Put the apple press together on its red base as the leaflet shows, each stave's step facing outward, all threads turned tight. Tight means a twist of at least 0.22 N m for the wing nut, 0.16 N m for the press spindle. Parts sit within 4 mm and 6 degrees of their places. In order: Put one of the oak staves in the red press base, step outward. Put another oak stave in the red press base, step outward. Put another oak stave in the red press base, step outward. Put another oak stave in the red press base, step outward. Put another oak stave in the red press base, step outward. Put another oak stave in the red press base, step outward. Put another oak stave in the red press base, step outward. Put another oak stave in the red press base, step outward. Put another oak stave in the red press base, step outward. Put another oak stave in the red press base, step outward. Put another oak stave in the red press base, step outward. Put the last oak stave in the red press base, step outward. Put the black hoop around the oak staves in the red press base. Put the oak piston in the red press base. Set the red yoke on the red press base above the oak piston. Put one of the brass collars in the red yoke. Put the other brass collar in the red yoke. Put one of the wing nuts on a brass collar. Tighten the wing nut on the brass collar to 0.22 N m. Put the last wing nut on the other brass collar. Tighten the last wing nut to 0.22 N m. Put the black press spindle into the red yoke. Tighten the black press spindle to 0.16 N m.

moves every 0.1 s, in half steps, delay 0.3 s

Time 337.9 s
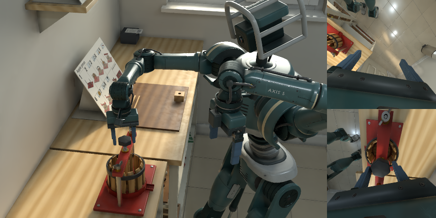C531 R469733574503600501408503462059e486684646 L545671480500600500536500407110e619630469

R500500500496380499500
R500500497496380499500
R501500498497378500500
R501500498497378500500
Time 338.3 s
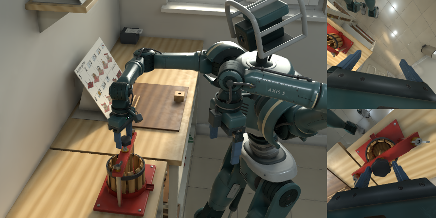C531 R469733574503600500471501404059e486683646 L545671480500600500536500407110e619630469

R501500498497378498500
R501500498497380498500
R503500500497406500500
R502500501499452502500
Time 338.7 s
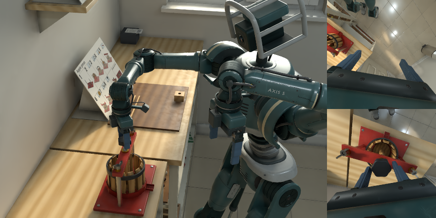C531 R469733573503600501556499417059e486683645 L545671480500600500536500407110e619630469

R500500500
hold
hold
hold
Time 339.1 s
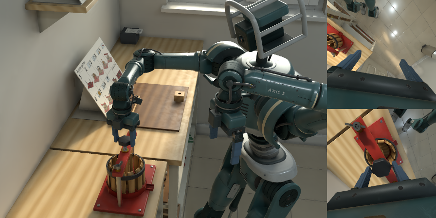C531 R470733573502600501591498458059e486683645 L545671480500600500536500407110e619630469

R500500500500500500460
R500500500500500500460
R500500500500500500460
R500500500500500500490
R500500500500500500490
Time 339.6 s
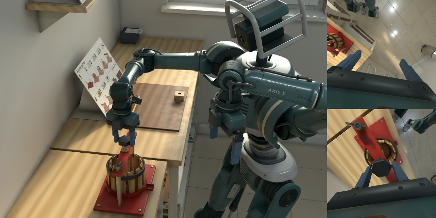C531 R470733573502600501591498458051e486683645 L545671480500600500536500407110e619630469

R500500500500500500490
R500500500500526500500
R500500500503574500500
R497500500503608500500
R497500500504618501500e500496503
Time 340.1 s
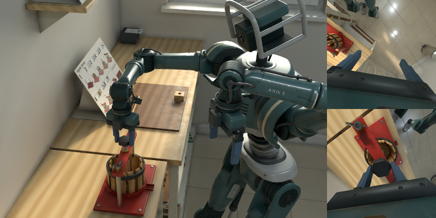C531 R470733573503600501588498452051e486683645 L545671480500600500536500407110e619630469

R497500500503620502500
R497500500505622504500
R497500500506604502500
R498500499506572502500
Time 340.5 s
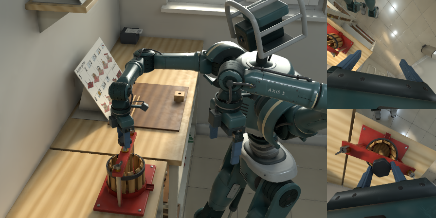C531 R469733573504600499524498403051e486683646 L545671481500600500536500407110e619630469

R498500499506550502500
R498500499504542501500
R498500499506540499500
R498500499506540499500
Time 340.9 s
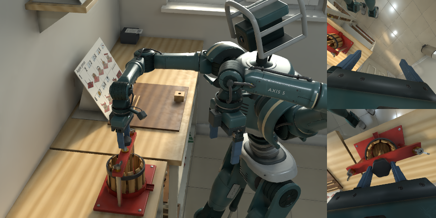C531 R469733574502600499466499406051e486684647 L545671481500600500536500407110e619630469

R498500499506556499500
R498500499506588499500
R497500500506612499500e500496497
R497500500506620499500
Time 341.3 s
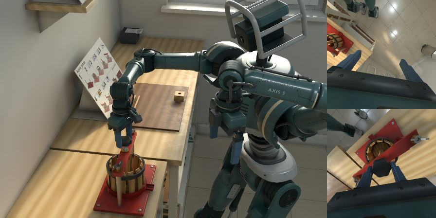C531 R470734574502600499437501422051e486684647 L545671481500600500536500407110e619630469

R497500500504622498500
R497500500503622500500
R497500500503622500500
R497500500503622500500
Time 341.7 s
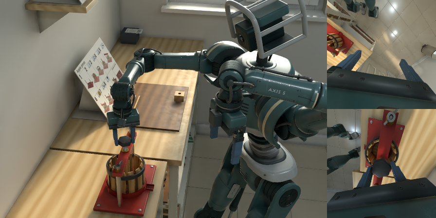C531 R470734574501600500400501496051e486684647 L546671480500600500536500407110e619630469

R497500500504622501500e500494500
R497500500504622501500
R497500500504620501500
R497500500506620502500
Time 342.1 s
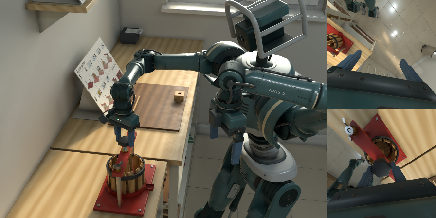C531 R470734574502600500434501575051e486684646 L545671480500600500536500407110e619630469

R497500500508622503500
R497500500509622502500
R497500500509604502500
R499500502507572500500
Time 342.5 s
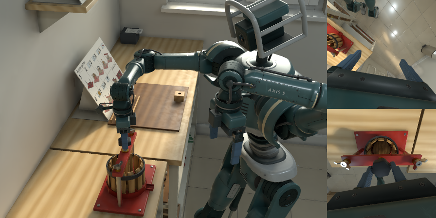C531 R470734573503600499516501599051e486685647 L545671480500600500536500407110e619630469

R499500502506550499500
R499500502506542499500
R499500502504540498500
R499500502505540496500
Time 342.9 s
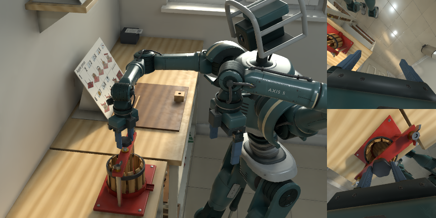C531 R470734573502600499568499573051e486685646 L545671480500600500536500407110e619630469

R499500502505558496500e498492493
R499500502505588496500
R499500502504584498500
R499500502504546498500
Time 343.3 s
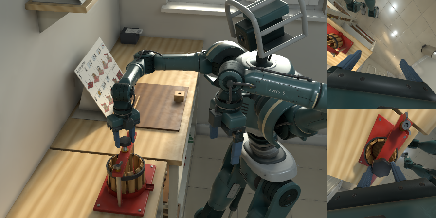C531 R470734573501600500589499546051e486685646 L545671480500600500536500407110e619630469

R499500502502514497510
R500500500502502497508
hold
hold
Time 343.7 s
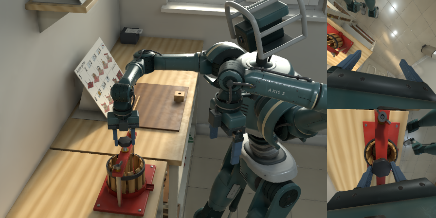C531 R470734573502600501600498509057e486685645 L545671480500600500536500407110e619630469

R502500501498474499500
R502500501498428499500
R502500501496396499500
R502500501496384499500
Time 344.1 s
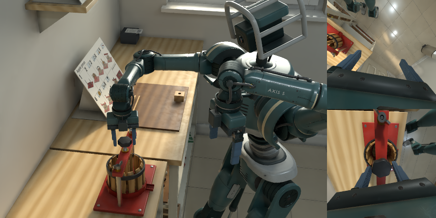C531 R470734573503600501599497516058e486685645 L545671480500600500536500407110e619630469

R500500503498382499500
R499500502498382499500
R499500502496384499500
R499500502496382499500
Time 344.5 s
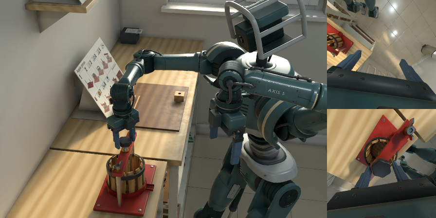C531 R470734574503600501557497582059e486685645 L545671480500600500536500407110e619630469

R499500502497382500500
R499500502497384500500
R497500500497384498500
R497500500497382498500
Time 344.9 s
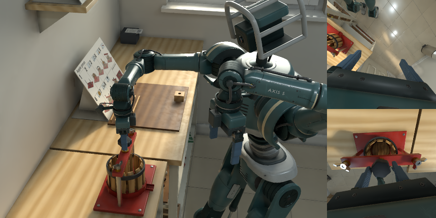C531 R470734574502600501475499597059e486684646 L545671480500600500536500407110e619630469

R498500499496382499500
R500500500497384500500
R498500499497384500500e500494500
R498500499498382499500
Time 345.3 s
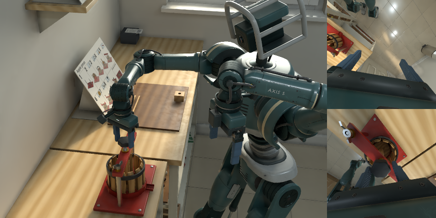C531 R470734574502600500410502544059e486684646 L545671480500600500536500407110e619630469

R498498499497382498500
R498500499497382498500
R498500499496382499500
R501500498496384499500
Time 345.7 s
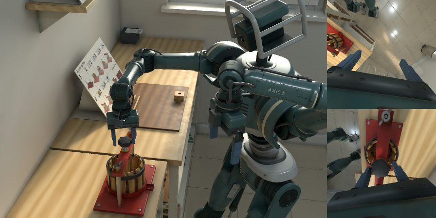C531 R469734574502600501408502461059e486684646 L545671480500600500536500407110e619630469

R501500498496384499500
R501500498498382499500
R501500498498382499500
R501500498497384500500
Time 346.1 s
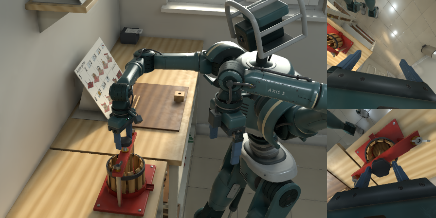C531 R469734573503600500469501405059e486684646 L545671480500600500536500407110e619630469

R501500498497408500500
R500500500498454499500
hold
hold
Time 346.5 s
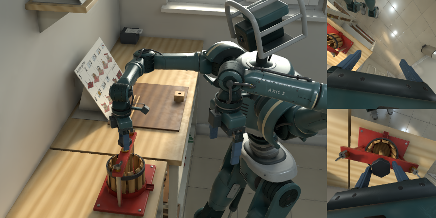C531 R470734573502600500546499411058e486684645 L545671480500600500536500407110e619630469

R500500500500500500500
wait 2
R500500500500500500460
R500500500500500500460
R500500500500500500460
R500500500500500500490
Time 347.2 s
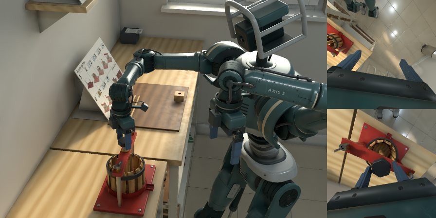C531 R469734573503600500551499414058e486684645 L545671480500600500536500407110e619630469

R500500500502526501490
R500500500503572500490
R500500500504606501500e500494503
R499500502504618501500
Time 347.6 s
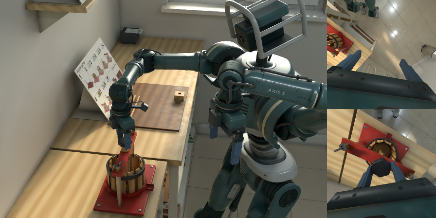C531 R469734573503600500549499413050e486684645 L545671480500600500536500407110e619630469

R500500500507620500500
R500500500508620499500
R500500500508620499500
R500500500506620499500
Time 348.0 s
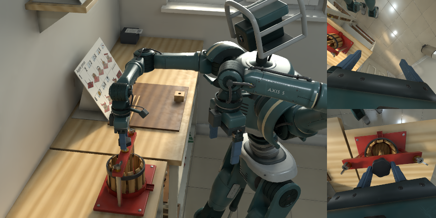C531 R469734574503600498476499403050e486684647 L545671481500600500536500407110e619630469

R500500500506598499500
R498500499504558498500
R498498499502528497500
R498498499500520497500
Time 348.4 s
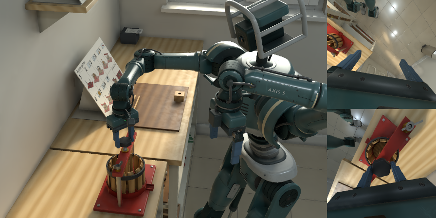C531 R470734574502600499411502455050e486684647 L545671480500600500536500407110e619630469

R498498499500518497500
R498498499501518498500
R498498499502526497500
R498500499502538497500
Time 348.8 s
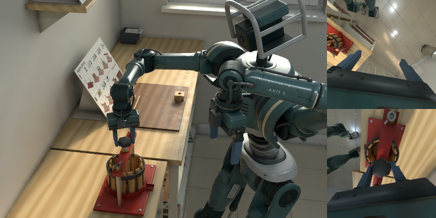C531 R470735574502600500403502477050e486684647 L545671480500600500536500407110e619630469

R498500499501548498500
R498500499501554498500
R498500499501554498500e500494503
R498500499501554498500
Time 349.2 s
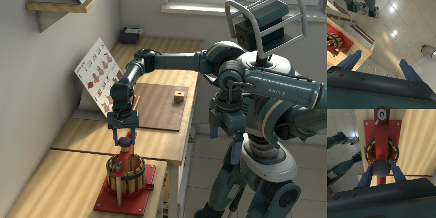C531 R470735574502600501400502500050e486684646 L545671480500600500536500407110e619630469

R498500499501554498500
R498500499501554498500
R498498499500546500500
R500500500500492500500
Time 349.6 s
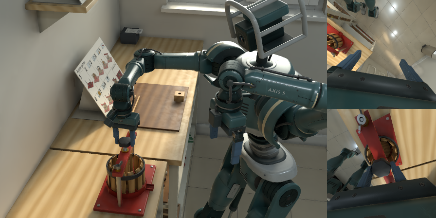C531 R470735574503600501408502538050e486684646 L545671480500600500536500407110e619630469

hold
hold
hold
hold
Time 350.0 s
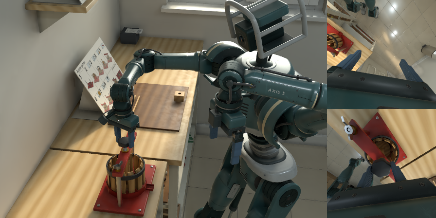C531 R470735574503600501413502550050e486684646 L545671480500600500536500407110e619630469

R500500500500512500500
R500500500500528500500
R500500500502538501500
R500500500502536501500
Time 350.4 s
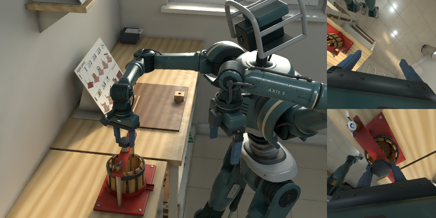C531 R470735574503600501414502551050e486684646 L545671480500600500536500407110e619630469

R500500500502522501500
R500500500502510501500
hold
hold
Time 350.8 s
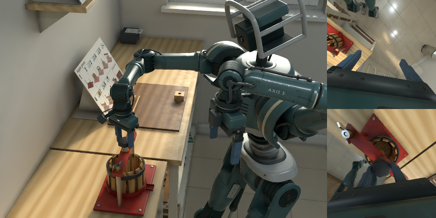C531 R470735574503600500427502568050e486684646 L545671480500600500536500407110e619630469

R500500500502502501514
hold
hold
hold
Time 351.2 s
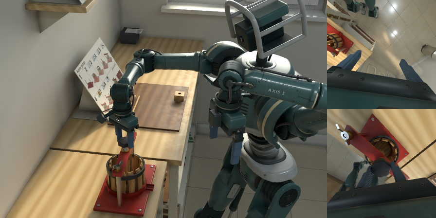C531 R470735574503600500428502569056e486684646 L545671480500600500536500407110e619630469

hold
hold
R500472500
R502442501
R508422509
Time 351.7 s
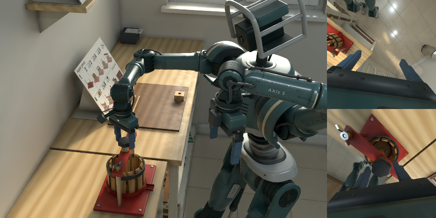C531 R470735574503600501428501570064e486684646 L545671480500600500536500407110e619630469

R520422523
R542442550
R566466575501500498540
R581482595501500498540
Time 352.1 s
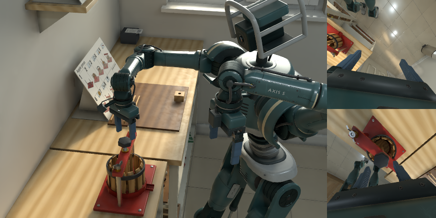C531 R472720576503600501428501570064e486678648 L545671480500600500536500407110e619630469

R589488601500500500540
R591492602
R587492597e556492598
R569494578
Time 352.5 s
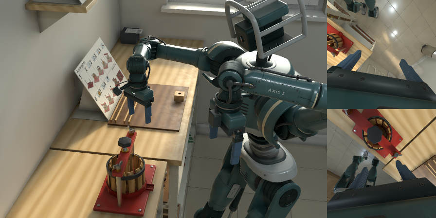C531 R488715594502600500428501570088e492677667 L545671480500600500536500407110e619630469

R547496554
R525498527
hold
hold
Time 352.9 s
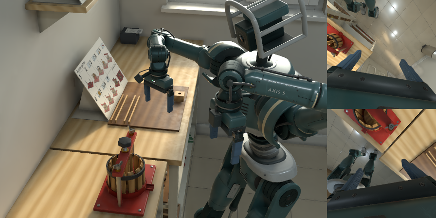C531 R503714611502600500428501570110e503676683 L545671480500600500536500407110e619630469

hold
hold
hold
hold
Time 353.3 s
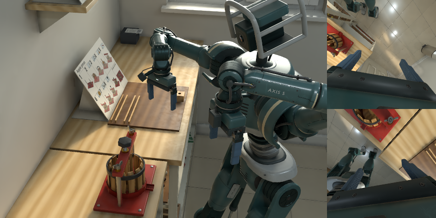C531 R504713612502600501428501570110e503676684 L545671480500600500536500407110e619630469

hold
hold
hold
hold
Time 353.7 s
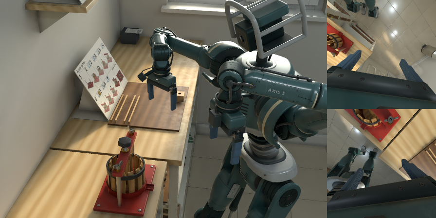C531 R504713612503600501428501570110e503676684 L545671480500600500536500407110e619630469

hold
hold
hold
hold
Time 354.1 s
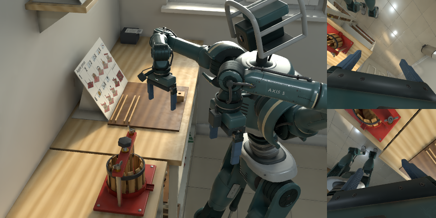C531 R504713612503600501428501570110e503676684 L545671480500600500536500407110e619630469

done
